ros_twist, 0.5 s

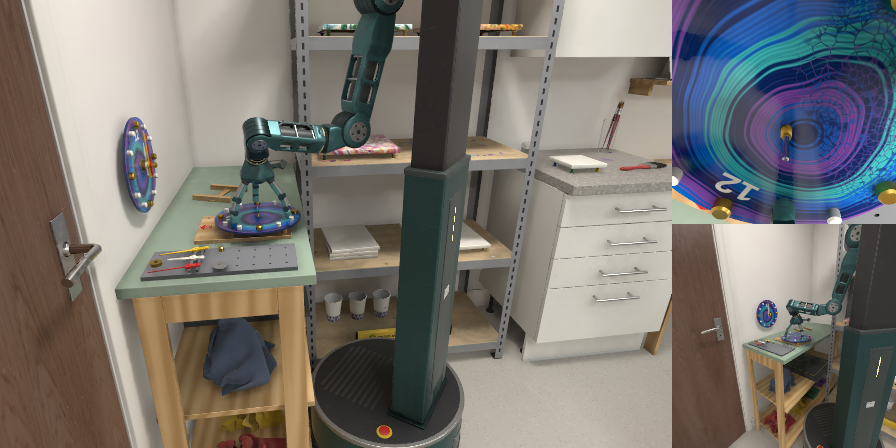R 312 237 910, 2 -1 -100, -72 70 -2, 148, tips 0 -96 147, 74 43 152, -73 42 153. Base. Camera -448 1109 1330, 47 -80 -38, -86 -50 0

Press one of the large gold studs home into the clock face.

twist: {linear: {x: 0.019, y: -0.010, z: 0.063}, angular: {x: -0.10, y: -0.10, z: 0.02}}
gripper: {position: 0.143}
thumb: {thumb_x: 0.000, thumb_y: 0.021, thumb_z: 0.007}
index: {index_x: -0.003, index_y: -0.001, index_z: 0.001}
middle: {middle_x: -0.002, middle_y: 0.000, middle_z: 0.000}
cmd_vel: {linear: {x: 0.000, y: 0.000}, angular: {z: 0.000}}
